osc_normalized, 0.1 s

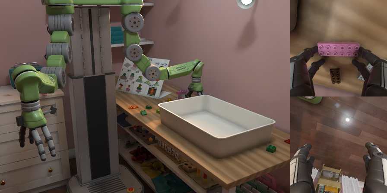R 587 -436 158, 0 0 -100, 94 35 0, 126, tips 18 -74 147, 18 74 147, -18 74 147, -18 -74 147. L 174 604 19, 0 0 -100, -94 -34 0, 91, tips 19 53 147, 18 -54 147, -18 -44 147, -18 44 147. Base. Camera 1541 -514 627, -84 45 -30, 48 88 -1

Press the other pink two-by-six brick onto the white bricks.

[0.000, 0.000, 0.000, 0.000, 0.000, 0.000, -1.00, 0.000, 0.000, 0.000, 0.000, 0.000, 0.000, 0.000, 0.000, 0.000, 0.000, 0.000, 0.000, -0.001, -0.002, 0.002, 0.000, 0.000, 0.000, -0.22, 0.000, -0.042, 0.001, 0.000, 0.067, 0.000, 0.000, 0.065, -0.002, 0.000, -0.065, -0.002, 0.000, 0.000, 0.000]
